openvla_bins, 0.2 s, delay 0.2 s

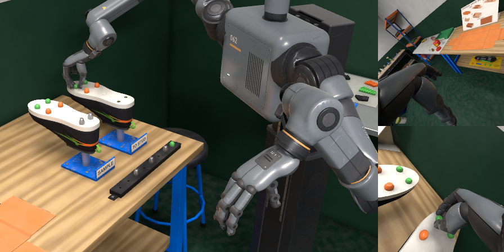R -403 -149 1819, -5 87 49, -98 -15 15, 12, tips 17 32 124, 25 59 125, 6 61 124, -13 40 67. L 112 155 950, -5 87 49, 89 -18 42, 96, tips 17 13 122, 29 -106 123, 6 -107 125, -18 -107 121. Base. Camera 978, 5 -87 -49

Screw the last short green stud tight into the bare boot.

128 128 128 128 141 136 0 128 130 128 128 127 128 128 128 128 128 128 127 128 128 128 128 128 128 255 128 128 128 128 128 128 128 128 128 128 128 128 128 128 128
